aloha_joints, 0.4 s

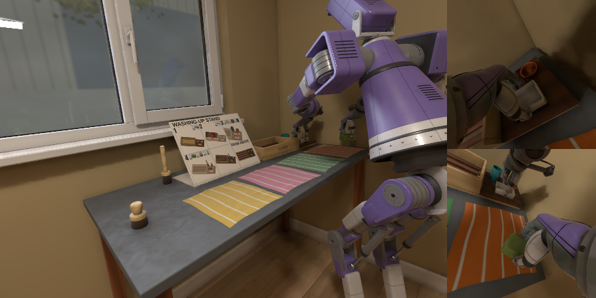R joints 34 36 -27 138 13 -93 43, 408 -158 92, 0 0 -100, 100 0 0, 39, tips 14 18 124, 23 72 125, 6 72 126, -10 43 56. L joints 93 -1 -79 51 27 -78 85, 652 -9 58, 0 0 -100, -88 -48 0, 53, tips 16 -12 124, 24 -81 125, 6 -81 125, -10 -43 56. Torso joints 419. Base. Camera -678 688 329, 97 -13 -21, -15 -99 -8
[1.617, -0.020, -1.370, 0.882, 0.464, -1.369, 1.488, 0.55, 0.016, -0.012, 0.124, 0.024, -0.081, 0.125, 0.006, -0.081, 0.125, -0.010, -0.043, 0.056, 0.586, 0.621, -0.465, 2.400, 0.224, -1.632, 0.743, 0.41, 0.014, 0.018, 0.124, 0.023, 0.072, 0.125, 0.006, 0.072, 0.126, -0.010, 0.043, 0.056, 0.419, 0.000, 0.000, 0.000]

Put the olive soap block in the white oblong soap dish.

[1.614, -0.021, -1.370, 0.883, 0.461, -1.371, 1.492, 0.40, 0.015, -0.027, 0.122, 0.023, -0.072, 0.125, 0.006, -0.074, 0.124, -0.010, -0.042, 0.057, 0.586, 0.621, -0.465, 2.401, 0.224, -1.633, 0.743, 0.26, 0.016, 0.033, 0.122, 0.023, 0.064, 0.124, 0.006, 0.066, 0.123, -0.010, 0.043, 0.056, 0.419, 0.000, 0.000, 0.000]
